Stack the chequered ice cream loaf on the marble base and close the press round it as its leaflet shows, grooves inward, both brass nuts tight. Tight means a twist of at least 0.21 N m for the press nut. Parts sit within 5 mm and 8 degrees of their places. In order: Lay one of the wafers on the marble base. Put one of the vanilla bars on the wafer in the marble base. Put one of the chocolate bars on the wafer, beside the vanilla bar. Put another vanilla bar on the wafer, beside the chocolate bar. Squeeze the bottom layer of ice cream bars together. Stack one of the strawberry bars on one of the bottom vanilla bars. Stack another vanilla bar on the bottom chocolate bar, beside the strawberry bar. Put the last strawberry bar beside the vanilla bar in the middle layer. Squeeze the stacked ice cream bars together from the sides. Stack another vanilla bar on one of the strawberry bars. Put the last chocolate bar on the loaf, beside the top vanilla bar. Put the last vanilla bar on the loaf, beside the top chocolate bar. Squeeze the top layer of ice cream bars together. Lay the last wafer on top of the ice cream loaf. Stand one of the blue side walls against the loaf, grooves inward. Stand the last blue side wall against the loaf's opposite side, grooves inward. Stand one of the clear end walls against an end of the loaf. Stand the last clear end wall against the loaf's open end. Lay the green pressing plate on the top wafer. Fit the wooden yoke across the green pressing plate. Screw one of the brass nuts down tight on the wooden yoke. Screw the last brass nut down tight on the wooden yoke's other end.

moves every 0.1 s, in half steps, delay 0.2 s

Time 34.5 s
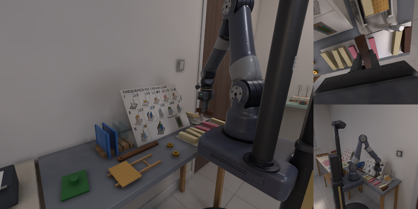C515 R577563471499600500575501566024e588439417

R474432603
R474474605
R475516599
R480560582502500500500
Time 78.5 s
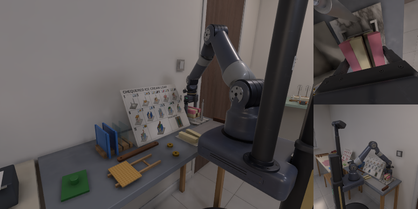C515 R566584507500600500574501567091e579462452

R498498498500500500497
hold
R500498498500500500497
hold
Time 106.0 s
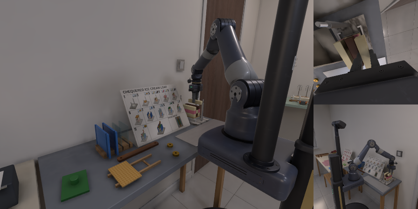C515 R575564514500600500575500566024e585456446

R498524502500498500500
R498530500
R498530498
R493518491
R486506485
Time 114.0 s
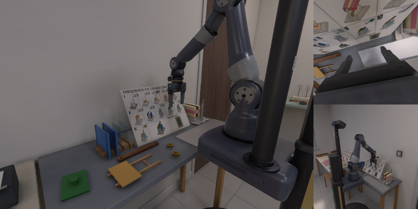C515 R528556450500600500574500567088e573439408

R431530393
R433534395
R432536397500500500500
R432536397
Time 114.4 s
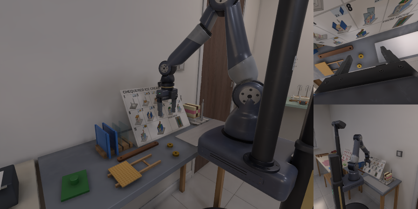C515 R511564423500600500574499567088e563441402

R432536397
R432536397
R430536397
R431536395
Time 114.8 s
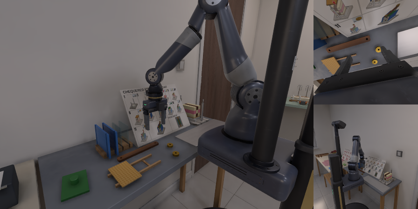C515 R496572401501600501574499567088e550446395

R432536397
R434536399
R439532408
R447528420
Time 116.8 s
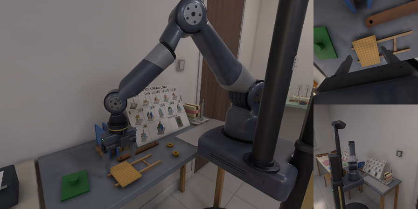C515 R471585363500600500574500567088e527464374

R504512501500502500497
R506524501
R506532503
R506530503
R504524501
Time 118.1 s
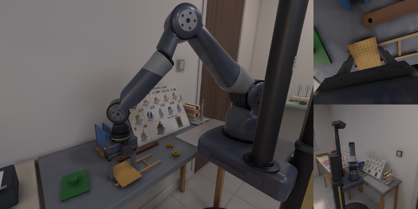C515 R472594363500600500575500566075e524469373

hold
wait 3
R502484502
R505470509
R519460530
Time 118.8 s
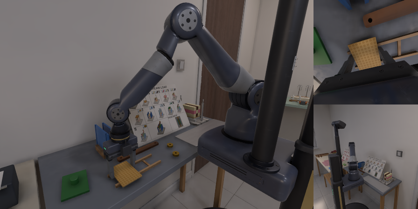C515 R472593363500600500575500566074e524468374

R536456551
R548446573
R556440589
R559436593
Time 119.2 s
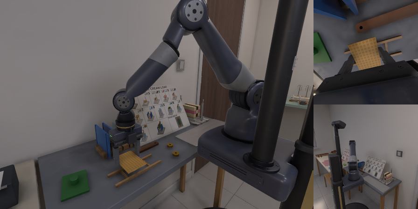C515 R480581376500600500575500566074e532458380

R561436594
R563434594
R563434594
R561434596
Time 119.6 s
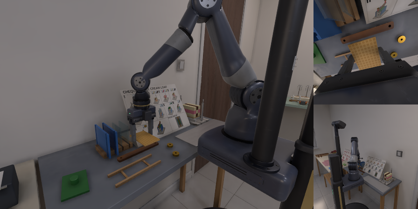C515 R491569394499600500575501566074e548447391

R561436596
R561436596
R561434594
R561434594
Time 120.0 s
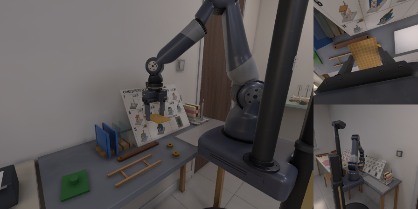C515 R504555414499600500575501566074e565439396

R561436596
R560438598
R562438598500500498500
R562442600
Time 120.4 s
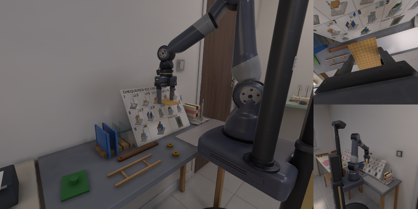C515 R519539437499600500575501566074e578436397

R562448602
R565454604
R565462604
R567474607
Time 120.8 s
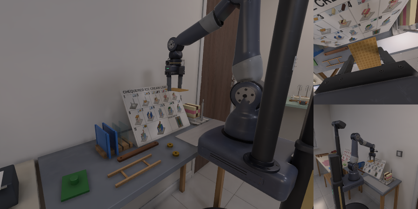C515 R533529459500600500575501566074e583436400

R569486609
R569506609500500500500
R565530606
R558558597
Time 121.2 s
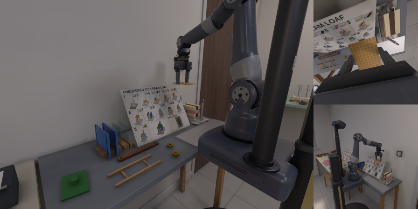C515 R546527480499600499575501566074e582438410

R553578584
R545592571
R538598561
R529592545
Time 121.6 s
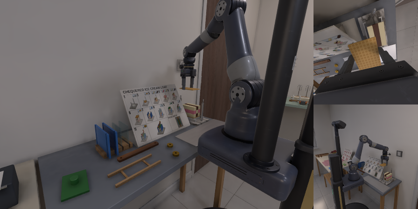C515 R558542498499600499575501566074e581444427

R521580534
R516566527
R513552520
R508534512
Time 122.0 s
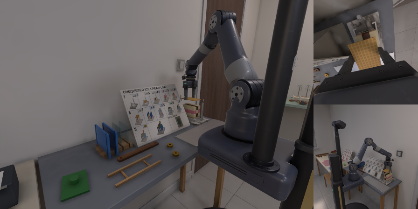C515 R563561507500600499575501566074e580452440

R505520505
hold
R502502500
hold
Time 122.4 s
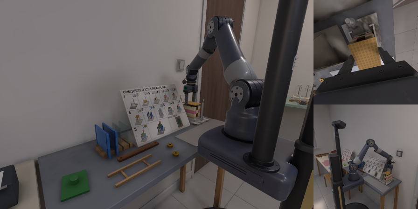C515 R564566508500600500575500566074e580455444

hold
R500498498
hold
R501498496
R499498496
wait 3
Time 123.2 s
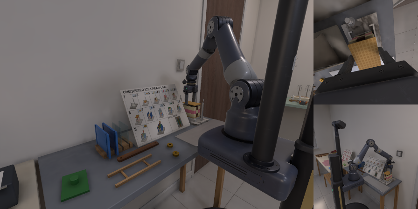C515 R564565508500600500575500566074e580455443

R500506500500498500500
R498512502
R498512502
R500510500
hold
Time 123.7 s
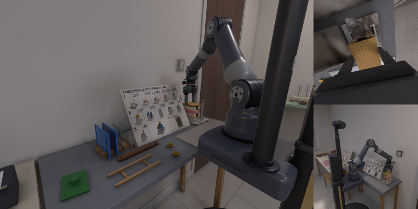C515 R563567508500600500574500567074e579456445

hold
R500502498500500500510
hold
hold
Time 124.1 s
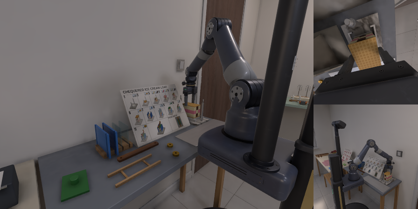C515 R563568509500600500574500567079e579456445

hold
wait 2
R502498498
R502494498500500500512
hold
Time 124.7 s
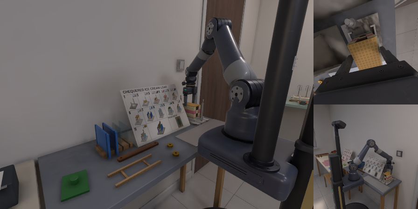C515 R563568509500600500574500567084e579456445

R500496500
hold
hold
hold
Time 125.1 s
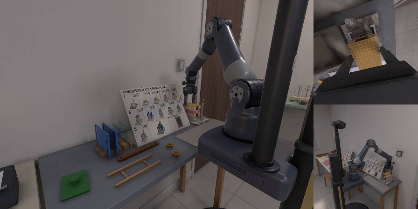C515 R563567509500600500574500567084e579456445

hold
hold
R503500496
R508506491
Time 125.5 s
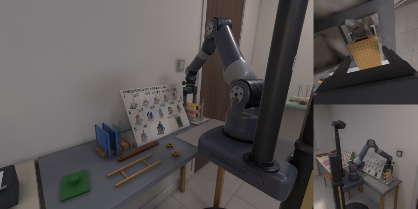C515 R563567509500600500574500567096e579456445

R513516486
R510532488
R505546493
R503540496
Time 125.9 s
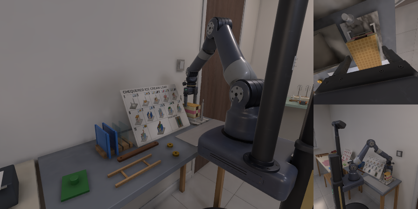C515 R565571507500600500574500567096e580456445

R502526498500500500497
R502512498502500500496
hold
R502498498500500500497
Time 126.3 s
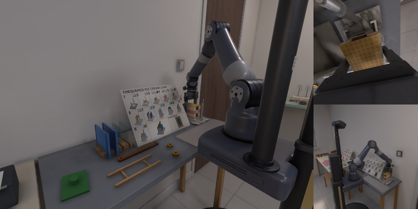C515 R565578506500600500574500567092e579459448

hold
R500500500500500500497
hold
R500498498500500500497
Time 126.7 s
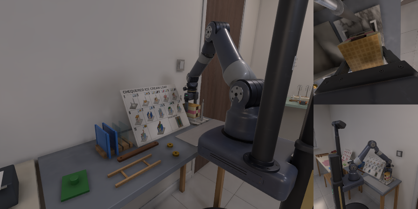C515 R565578506500600500574500567086e579459449

hold
R500500498500500500497
hold
R502498500500500500497
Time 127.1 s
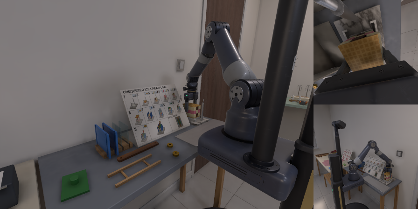C515 R565578506500600500574500567080e579459448

R502498500
R500498498500500500497
hold
hold
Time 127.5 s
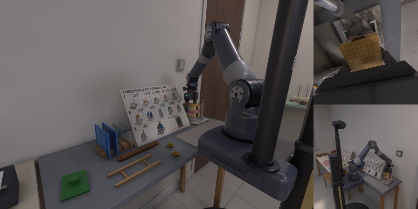C515 R565578506500600500574500567075e579459449

hold
hold
R502500498500500502509
hold
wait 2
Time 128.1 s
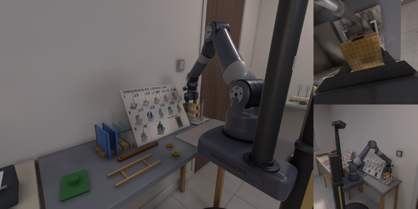C515 R565578506500600500574500567080e579459449

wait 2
R500482500
R500460500
R500428498
R497404495
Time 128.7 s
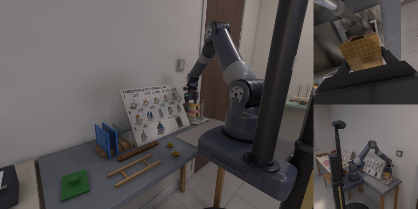C515 R565576506499600500574501567084e580457447

R483392483
R465396466500500498460
R440420445500500498460
R421444430500500500460
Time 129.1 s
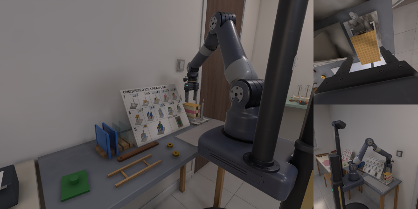C515 R563555504500600500574500567083e581448434

R410466420500500500460
R407482415500500500464
R407494415
R407498415
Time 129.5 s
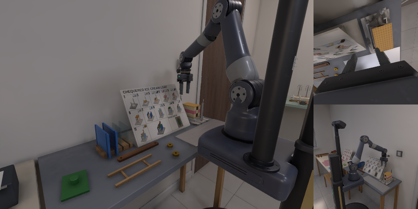C515 R542544486501600501574499567043e576442421

R407500415
R407500417
R405500417
R405500417
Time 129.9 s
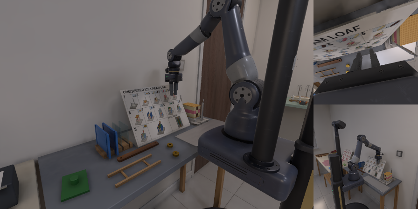C515 R524543470501600501574499567025e570441413

R407502415
R405502415
R405500417
R405500417
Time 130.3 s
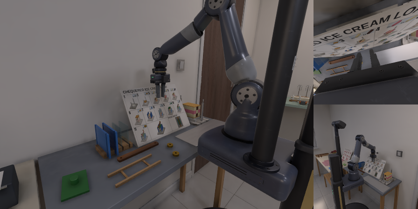C515 R501543449501600501574499567025e562443408

R405502415
R405506415500502502500
R407512417
R406518419
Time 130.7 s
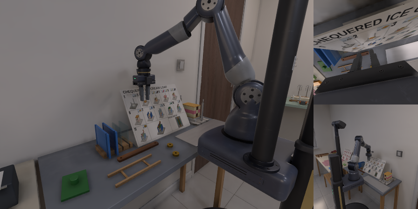C515 R480544431500600501575499566025e550447404

R412528424
R419538427
R432542438
R444542450
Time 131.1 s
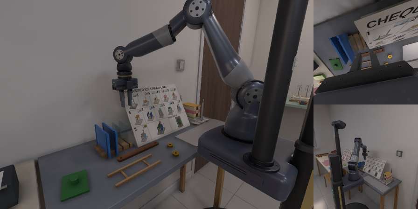C515 R460550413500600501575499566025e536456399

R459540465
R470534475
R481524482
R490514490
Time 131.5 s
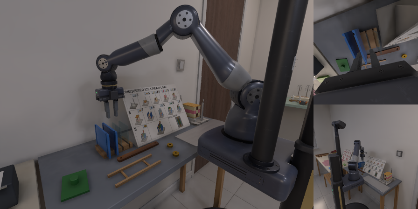C515 R451558405500600501575499566025e526464395

hold
hold
hold
hold
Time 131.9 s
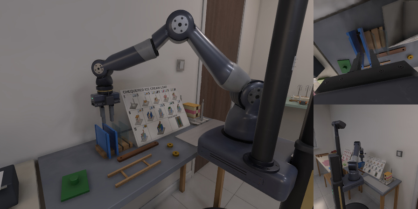C515 R448561403500600501575500566025e525466395

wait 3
R504500501
hold
R504498503
hold
hold
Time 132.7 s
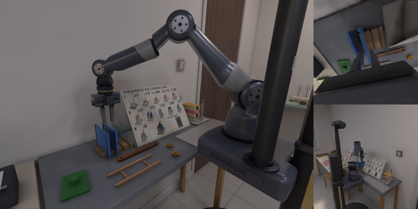C515 R448561403500600501575500566025e525466395

R502510498
R504522499
R504530501
R502528500
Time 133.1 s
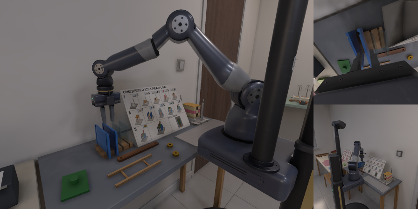C515 R449563403500600500575500566025e524467395

R502522500
R502514500498500500474
hold
R504500501500500500500
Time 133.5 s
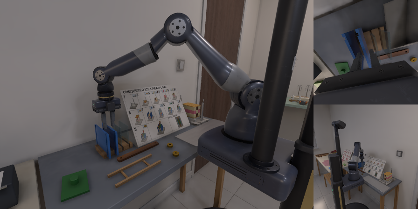C515 R449568403500600500575500566025e523469395

hold
hold
hold
hold
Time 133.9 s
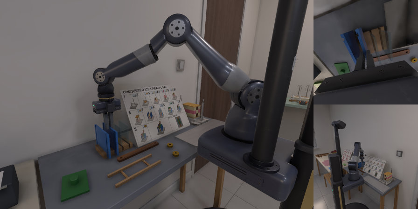C515 R449569403500600500575500566007e522469395

hold
R502480500
R502458500
R502422500506500503500
R500394502509500506500
R500376502512500510500
